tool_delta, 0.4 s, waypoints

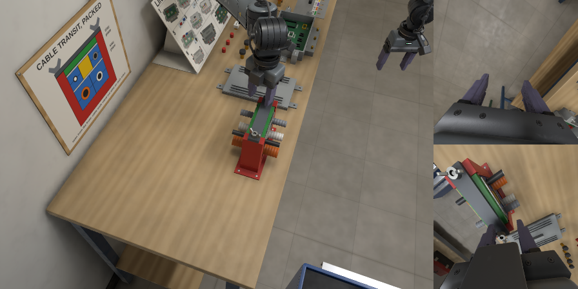R 126 708 674, 0 100 0, -77 0 64, 46. L 587 773 877, 0 100 0, -100 0 1, 70. Base. Camera 894, 0 81 58, 100 0 0

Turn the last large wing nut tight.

R477530501500500500499 L499500500500500500500 B500500500
